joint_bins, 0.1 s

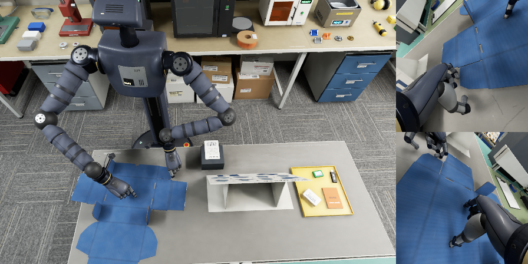R joints 67 29 -99 80 87 -32 -24, 537 -34 14, 1 0 -100, 34 94 1, 68, tips 14 -10 123, 14 101 125, 6 44 70, -10 40 62, -22 39 57. L joints 38 47 -82 121 12 -86 98, 391 178 -1, -9 -3 -100, -94 -33 9, 30, tips 16 -16 107, 16 -79 107, 6 -44 75, -10 -40 66, -21 -39 59. Torso joints 748. Base. Camera 934 360 1186, -56 -4 -83, -6 100 0

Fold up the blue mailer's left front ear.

128 128 128 128 128 128 128 141 128 127 128 128 128 128 128 128 129 128 128 128 128 128 128 128 127 128 128 128 127 128 80 128 128 128 128 128 128 128 128 128 128 128 128 128 128 128 128 128 128 128
